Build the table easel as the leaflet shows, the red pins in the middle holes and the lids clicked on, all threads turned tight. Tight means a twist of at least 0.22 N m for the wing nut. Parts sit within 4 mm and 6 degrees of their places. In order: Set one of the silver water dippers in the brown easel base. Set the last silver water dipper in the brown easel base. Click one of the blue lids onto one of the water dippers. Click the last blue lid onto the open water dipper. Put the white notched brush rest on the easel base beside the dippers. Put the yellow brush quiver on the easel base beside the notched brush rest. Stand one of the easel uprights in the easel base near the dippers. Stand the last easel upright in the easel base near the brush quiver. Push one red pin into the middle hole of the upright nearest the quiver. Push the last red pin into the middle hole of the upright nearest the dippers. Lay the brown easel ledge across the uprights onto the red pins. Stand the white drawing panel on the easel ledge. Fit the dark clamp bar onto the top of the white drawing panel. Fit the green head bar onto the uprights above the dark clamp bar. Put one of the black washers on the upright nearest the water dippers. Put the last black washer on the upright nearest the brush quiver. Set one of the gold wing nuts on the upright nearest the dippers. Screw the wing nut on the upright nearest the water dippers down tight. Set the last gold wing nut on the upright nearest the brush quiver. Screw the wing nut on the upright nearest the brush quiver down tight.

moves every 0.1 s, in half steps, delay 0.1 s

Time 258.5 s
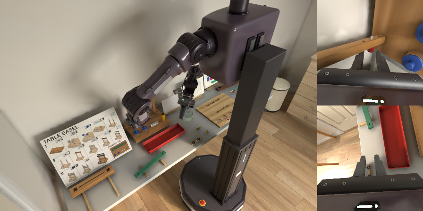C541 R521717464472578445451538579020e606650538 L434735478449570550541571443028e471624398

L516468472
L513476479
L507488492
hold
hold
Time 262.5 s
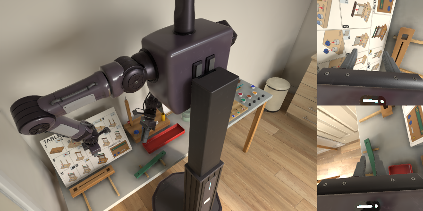C541 R465717423471578445452538579020e550650497 L397718413473592527555538426060e409591350

hold
L502530471491500490500
L504558444481502481500
L505564436478502478500
L507562437477502480500
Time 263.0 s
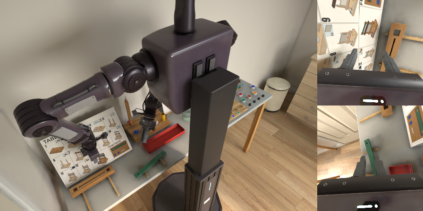C541 R464717423472578445452538579020e549650497 L396727404482597519558526422060e409594350

L506560441477502480500
L506556445479502480500
L504540457484502486500
L503524472491500490500
L504510489
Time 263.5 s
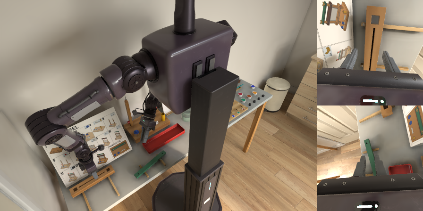C541 R464717423471578445452538579020e550650497 L397742390499600501559502419060e409606352

L503502497498500499500
hold
hold
L506520502
L509540505499502502500
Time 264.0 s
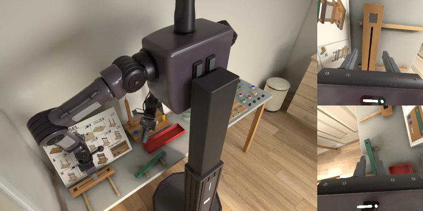C541 R464717423471578445452538579020e550650497 L397745390500600500559500419060e410610353

L507544504
L504538501
L504530499
L504522499
L502512501
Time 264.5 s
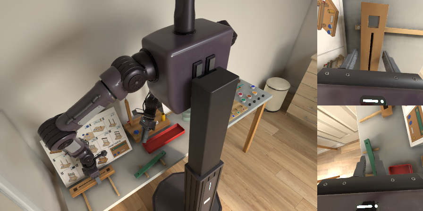C541 R464717423471578445452538579020e550650497 L398754390500600500558500419060e412618356

hold
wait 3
L503498499500500500460
L503498499500500500460
L503498499499500502460
L503498499499500502460
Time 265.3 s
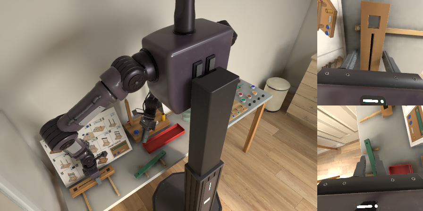C541 R464717423471578445452538579020e550650497 L398755390500600500558500419056e412620356

L502498501502500501460
L503498499500500500490
L503498499500500500490
L502498501500500500490
hold
hold
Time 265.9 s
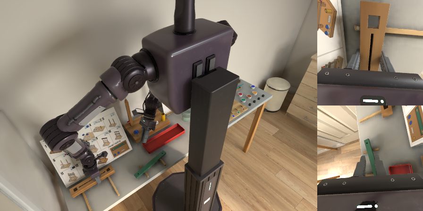C541 R464717423471578445452538579020e550650497 L398755390499600499558500419043e412620356

hold
hold
L504474501
L506452506
L517442525
L530440548
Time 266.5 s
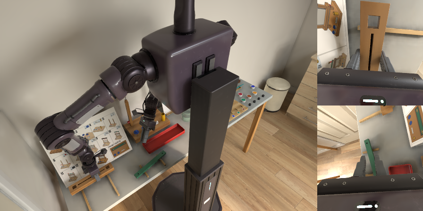C541 R464717423472578445452538579020e550650497 L399749392499600499558500419043e411615355

L539440566
L542442574
L544444576
L544444574
L544444574
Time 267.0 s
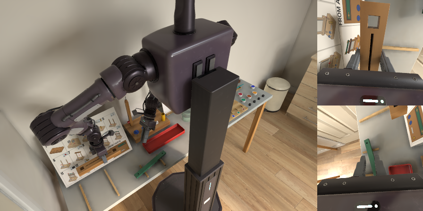C541 R464717423471578445452538579020e550650497 L411732413499600499558500419043e409612356

L544444576
L545444577
L546446575
L544446574
L544444574e494534561
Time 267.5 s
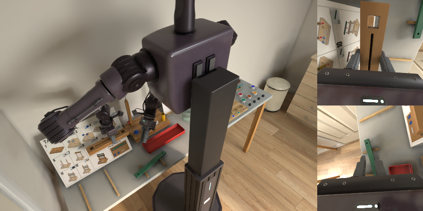C541 R464717423471578445452538579020e550650497 L422717434499600500558500419043e408621366

L545444577e485522575
L545446577500500500500e480508588
L546444575e478494596
L546444575e474470605
L544444574500500500500e476448612
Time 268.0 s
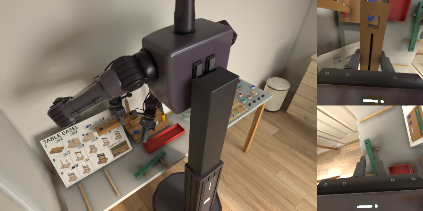C541 R464717423472578445452538579020e549650497 L435702455499600500558500419043e403621391

L544442576e483438611
L544442576e495438608
L544442576e507440604
L544442576e516438596
L546444575e525434593
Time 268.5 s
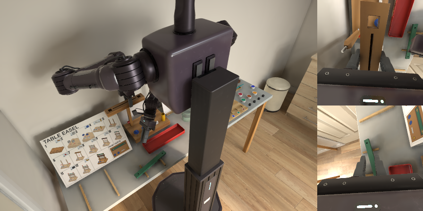C541 R464717423472578445452538579020e549651497 L445688474499600500558500419043e402607415

L547448578e536430593
L547456580e544428587
L549480580e555438587
L547506578e562452578
L533514558e553468556
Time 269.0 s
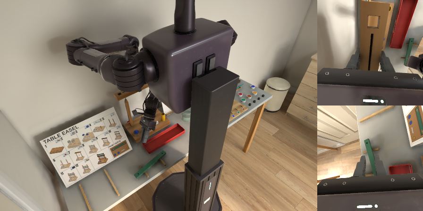C541 R464717423471578445452538579020e549650497 L457679496499600499558500419043e413589439

L520510534e535478533
L509504511e516488514
hold
hold
hold
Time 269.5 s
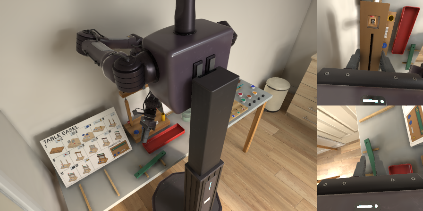C541 R464717423471578445452538579020e550651497 L461682503500600500558500419043e421583448

hold
hold
L501504496
L500510494499502502500
L500516494
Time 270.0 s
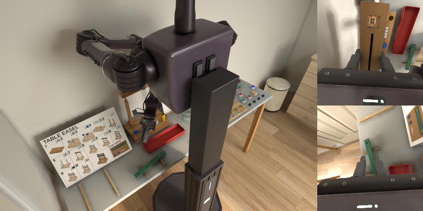C541 R464717423471578445452538579020e549651497 L461683502499600500558500418043e421584448

L501516496
L501516498
L501516498
hold
L503500497
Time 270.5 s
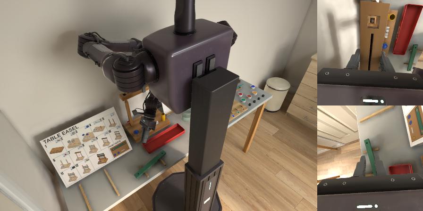C541 R464717423471578445452538579020e549651497 L461688502499600499557500418043e422587449

hold
L501498498
L501500498
L501512498
L501526498
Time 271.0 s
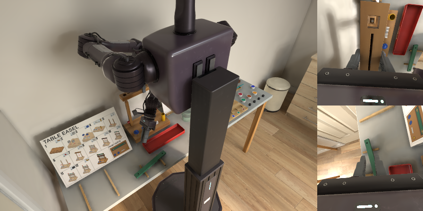C541 R464717423471578445452538579020e549651497 L461688502499600500557500418043e422587449

L501532498
L501534498
L503542497
L503552497
L501558498
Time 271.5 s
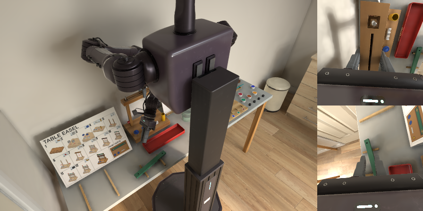C541 R464717423471578445452538579020e549651497 L461699502499600500557500418043e423593450

L501560498e518534508
L501562498e519534507
L501562498e520538505
L501562496e523540506
L501560498e525538507
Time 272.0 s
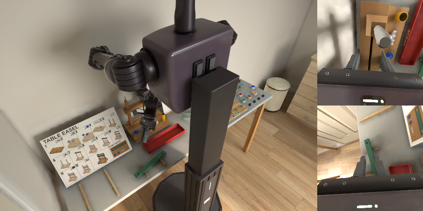C541 R464717423471578445452538579020e549650497 L461719502499600500557500418043e429605452

L501562498e528540505
L501558498
L501546498
L501532498e517538493
L501522496
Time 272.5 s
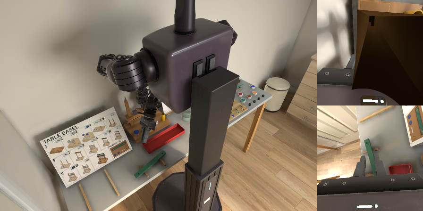C541 R464717423471578445452538579020e549651497 L461733502499600500557500418043e435614452

L499516496
L501508498
hold
hold
hold
hold
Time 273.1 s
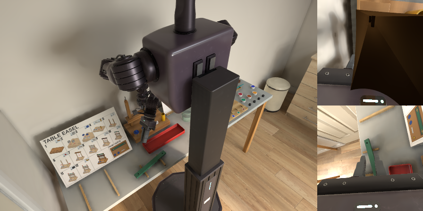C541 R464717423471578445452538579020e549650497 L461736502499600500557500418043e436618451

hold
L499496497
hold
L499498497
hold
hold
L499498496500500500511
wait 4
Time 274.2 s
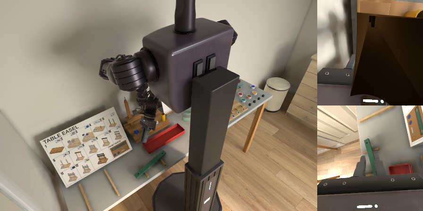C541 R464717423471578445452538579020e549650497 L460736502499600500558500418054e436618451

hold
L503488499
L503468499
L503454499
L501452498
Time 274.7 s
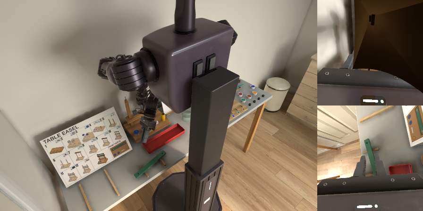C541 R464717423471578445452538579020e549650497 L460732502499600500557500418054e433614451

L501462496
hold
L503496499
hold
hold
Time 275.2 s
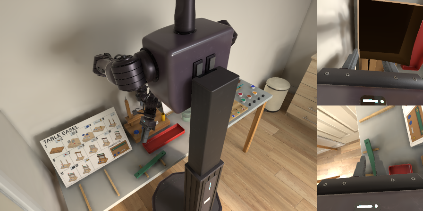C541 R464717423471578445452538579020e549650497 L461725502499600500558500418054e431612450

hold
L513478481
L524458466
L527452459
L522454455500496500500e474474489
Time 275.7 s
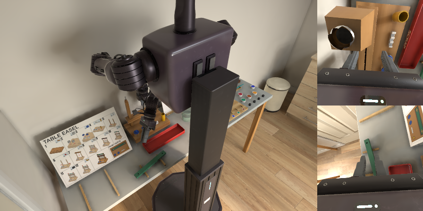C541 R464717423471578445452538579020e549650497 L464720497499600500557500418054e426608448

L497464442499486502500
L470478426499478504500
L451490415498470506500
L439494413498466506500
L434498414496464505500e450490436
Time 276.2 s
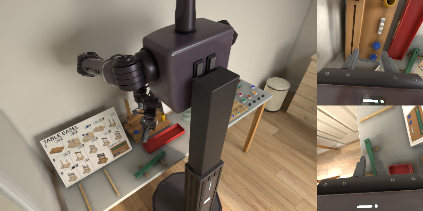C541 R465717423471578445452538579020e549650497 L459713481496600499570502428054e415605439

L434498414496464505500e455488434
L436498415497466508500e457488428
L438498415497466508500
L439498413497464508500
L437498413498464506500
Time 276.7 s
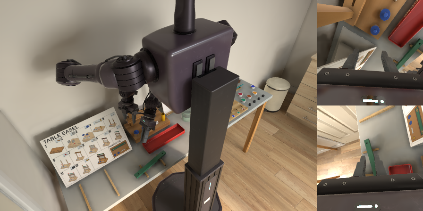C541 R464717423471578445452538579020e549650497 L439712455491599494591506459054e400602414

L436498415498466506500e477482414
R506500506502500501540 L436498415497466508500
R521500543507498498540 L438498415497466508500
R537502583515496494540 L440498416498464506500
R544502600517496493540 L438496417497464508500e504494396
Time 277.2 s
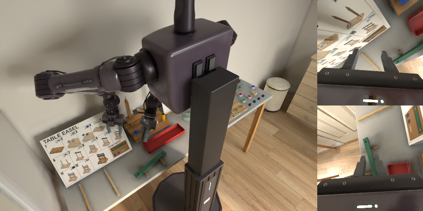C541 R467718430473581448451535580020e552648502 L420712431488599489599511492054e396597387

R543502602517496493540 L438496415497466508500e513494401
R544502600517494493500 L439498413498466506500e518486411
R545502598517494493500 L446502416500464506500e520484422
R544502600517496493500 L476512422506466502500
R544502600517496493500 L511526432510468497500
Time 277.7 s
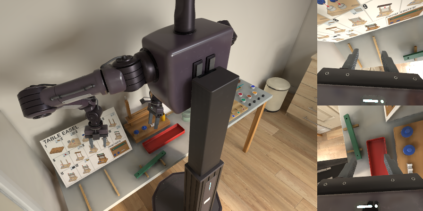C541 R479718458481590461450525583066e561639513 L404713408487598484595516526054e402594362

R544502600517494493500 L537534441515468494500
R543502602517494493500 L552538448518468491500
R543502602517494493500 L556540447518470489500
R542502599515494493500 L550538452518472491500
R544502600516496491500 L529522470512484496500
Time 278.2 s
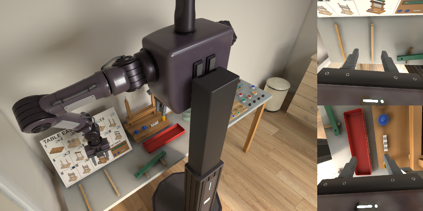C541 R490719486488596475446515583066e568630519 L415723392498600497584503554054e409592350

R544500600518496491500 L511506491
R543500602517494493500 L504500501500500500500
R543502602517494493500
R544502600518494491500
R542500593516496491500
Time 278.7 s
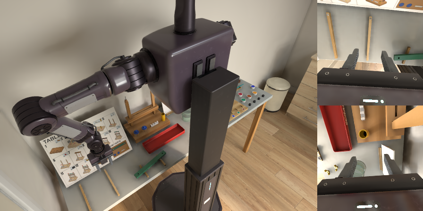C541 R502720514497600491443506582066e573622523 L417725390500600500581500558054e409592349

R531498570511498493500
R520498541507498498500
R509498518504498499500
L503498499
hold
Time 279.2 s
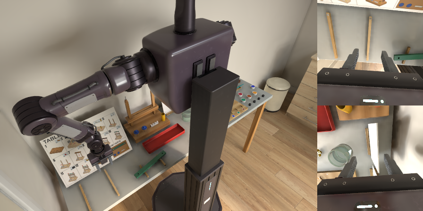C541 R508719528501600498441502581066e575620524 L417725390500600500581500558054e409592349

R503500499
hold
hold
R504500499
L504500499
hold
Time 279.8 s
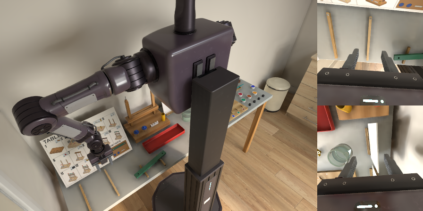C541 R508720528501600498441502581066e575620524 L417725390500600500581500558054e409592349

L504498501
hold
hold
R503520499
R501540496
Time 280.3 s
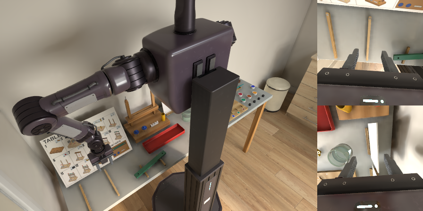C541 R508721528501600498441502581066e574621524 L418725390500600500581500558054e409592349

R501544496
R501538498
R503530499
R503522499
R503512497
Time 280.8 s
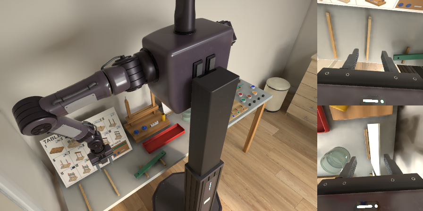C541 R507731527501600498441502581066e571625522 L418725390500600500581500558054e409592349

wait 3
R502498501
hold
R502496501
hold
R500498500
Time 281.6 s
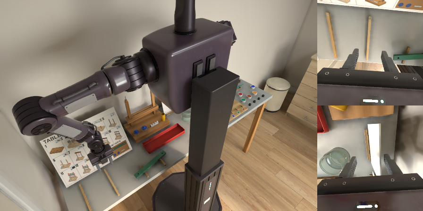C541 R507732527501600498441502581066e571625522 L418725390500600500581500558054e409592349

hold
hold
R504500499500500500460
R504500499500500500460
R503500499500500500460
hold
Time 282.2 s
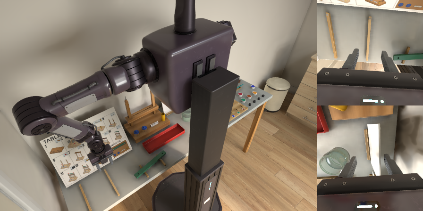C541 R507732527501600498441502581058e571625522 L418725390500600500581500558054e409592349

R503498499500500500460
R502498501500500500460
R502498501500500500471
hold
hold
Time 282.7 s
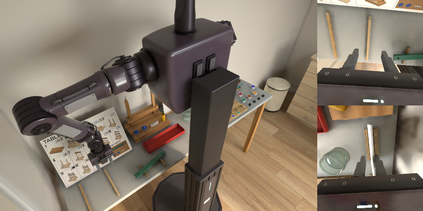C541 R507731527501600498441502581006e571625522 L418725390500600500581500558054e409592349

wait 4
R503500499
hold
hold
R506478496
R510454489
R522436472
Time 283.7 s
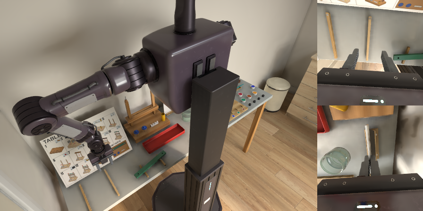C541 R507730527501600498441502581003e572624522 L418725390500600500581500558054e409592349

R536426455
R542422445 L503498497
R538426439
R518434434500500500500
R494444430e481474517
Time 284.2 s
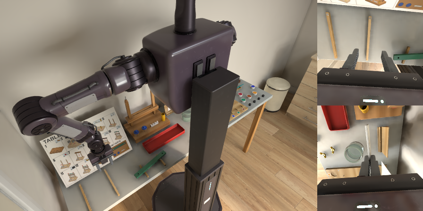C541 R516710515501600499441502581003e584616523 L418725390500600500581500558054e409592349

R460466431e433474530
R429488435e393482529
R416500437500500500500e375482520
R417500440e371472511
R418498444e378476498
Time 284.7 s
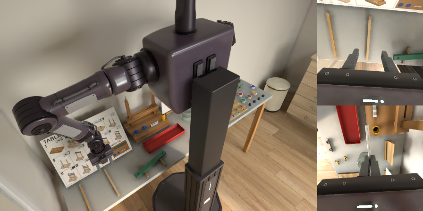C541 R500703495501600499441501581003e557609529 L417725390500600500581500558054e409592349

R416498450501502503500e383478485
R411498465e394484476
R404498484e411498469
R404498501
R411498512
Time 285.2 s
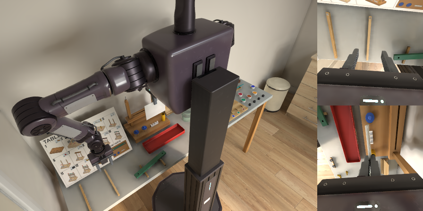C541 R475703486501600499442501582003e530606522 L418725390500600500581500558054e409592349

R447496512
R486496504
hold
hold
hold
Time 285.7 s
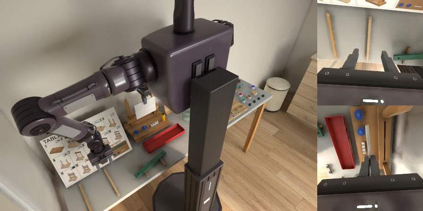C541 R465702488500600499442500582003e525606520 L418725390500600500581500558054e409592349

hold
R489500513
R478500528
R471498541
R469498547
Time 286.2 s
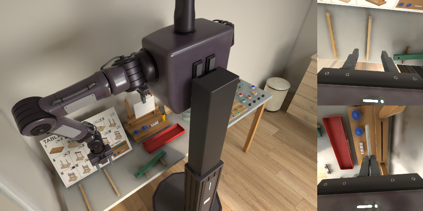C541 R462702491500600499442501582003e524606520 L417725390500600500581500558054e409592349

R476498540
R485498526502500501500
R494498511
hold
hold
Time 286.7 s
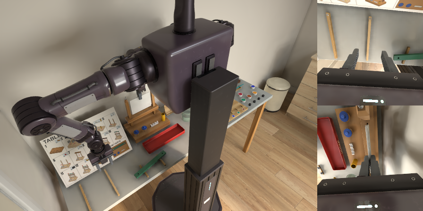C541 R456702499500600500442500582003e521604518 L417725390500600500581500558054e409592349

hold
hold
R504502499503500497500
R505504498504498493500
R506508496
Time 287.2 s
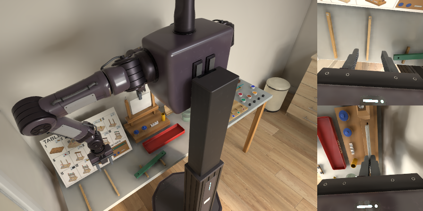C541 R456703499503600502442500581003e519604517 L418725390500600500581500558054e409592349

R505510498501500498500
R501508498
R496502499
R494502498
R494502498
